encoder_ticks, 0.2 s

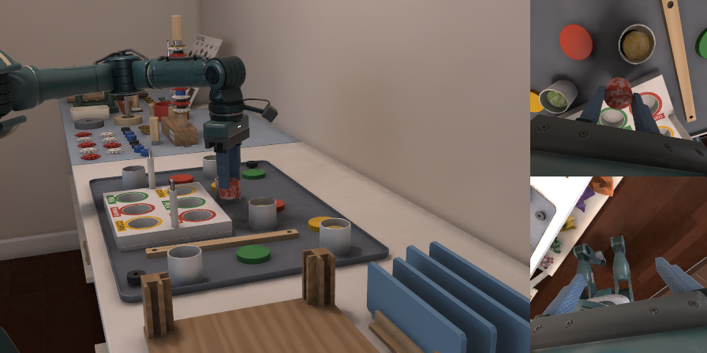R joints 121 50 -74 125 132 -109 85, 269 -175 296, -1 0 -100, 0 -100 0, 110. L joints 88 67 -83 94 90 -94 22, 466 386 91, 0 0 -100, -9 -100 0, 41. Torso joints 255. Base. Camera 860 -733 448, -26 92 -29, 96 27 -2
3426,2613,1210,3466,3548,813,3019,110,3045,2808,1099,3119,3067,975,2300,41,255,0,0,2048

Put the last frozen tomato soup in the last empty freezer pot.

3426,2613,1210,3466,3548,813,3018,110,3069,2739,1091,3158,3082,961,2410,37,254,0,0,2048
